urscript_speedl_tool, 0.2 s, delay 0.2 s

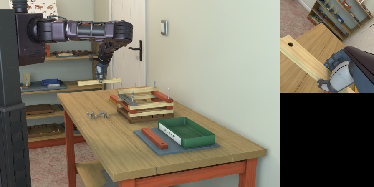R -212 374 1925, -1 100 0, -35 -1 94, 25, tips 13 20 104, 18 58 106, 3 58 106, -11 58 102, -23 54 92. Base. Camera 544, 0 23 97, 100 1 0

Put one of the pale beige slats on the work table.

speedl(in_tool([0.030, 0.036, 0.230, 0.01, 0.01, -0.01]), a=5)
rq_move(223)
set_thumb([-0.003, -0.026, 0.006])
set_index([-0.001, 0.017, 0.004])
set_middle([-0.004, 0.008, 0.005])
set_ring([0.004, 0.007, 0.003])
set_little([0.000, 0.000, 0.000])
set_base([0.000, 0.000, 0.00])
